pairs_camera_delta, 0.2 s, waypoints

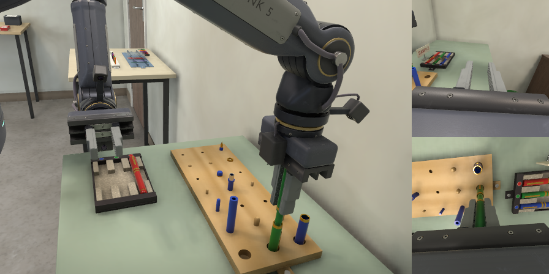R 116 98 469, -6 90 43, 35 42 -83, 14. L -158 20 494, 35 42 -83, -93 10 -35, 26. Base. Camera 374, 6 -90 -43

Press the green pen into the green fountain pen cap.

R: position x=+0 y=+1 z=+1 rotation rx=+0.2 ry=+0.0 rz=-0.1 grip=-14 | L: position x=+0 y=-1 z=+0 rotation rx=-0.1 ry=+0.2 rz=-0.3 | base forward=+0 left=+0 turn_left=+0.0
